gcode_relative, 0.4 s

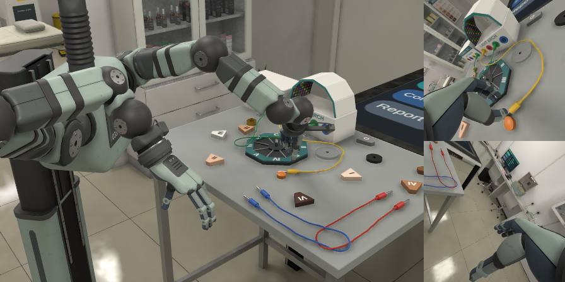R 377 -304 200, 0 0 -100, 95 -30 0, 81, tips 13 -10 103, 18 89 104, 3 90 105, -11 90 102. L 553 205 65, -2 -1 -100, 23 -97 0, 23, tips 13 -22 104, 20 -57 105, 5 -57 105, -8 -34 55. Base. Camera 579 -1019 718, -19 87 -45, 98 19 -3

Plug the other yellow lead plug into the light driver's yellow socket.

T2 G91 G1 X8.1 Y3.5 Z-38.4 A0.1 B0.1 C-2.2 S22.9
